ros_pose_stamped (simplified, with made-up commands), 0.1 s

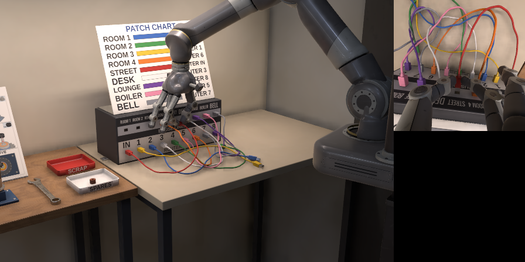R 679 109 134, 8 -4 -100, 18 98 -2, 8, tips 0 -19 175, 30 95 176, 0 13 177, -30 95 176. Base. Camera -402 1374 604, 59 -75 -29, -78 -62 0
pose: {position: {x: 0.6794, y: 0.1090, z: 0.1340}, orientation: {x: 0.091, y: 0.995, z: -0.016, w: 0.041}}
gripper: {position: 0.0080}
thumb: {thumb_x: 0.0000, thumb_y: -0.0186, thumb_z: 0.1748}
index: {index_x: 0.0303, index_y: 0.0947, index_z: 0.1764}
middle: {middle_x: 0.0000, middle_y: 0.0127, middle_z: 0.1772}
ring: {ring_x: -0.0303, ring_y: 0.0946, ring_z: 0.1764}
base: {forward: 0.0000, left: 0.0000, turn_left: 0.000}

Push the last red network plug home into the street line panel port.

pose: {position: {x: 0.6821, y: 0.1076, z: 0.1339}, orientation: {x: 0.087, y: 0.995, z: -0.012, w: 0.043}}
gripper: {position: 0.0000}
thumb: {thumb_x: 0.0000, thumb_y: 0.0052, thumb_z: 0.1640}
index: {index_x: 0.0303, index_y: 0.0954, index_z: 0.1757}
middle: {middle_x: 0.0000, middle_y: -0.0232, middle_z: 0.1563}
ring: {ring_x: -0.0303, ring_y: 0.0953, ring_z: 0.1764}
base: {forward: -0.0001, left: 0.0000, turn_left: 0.000}
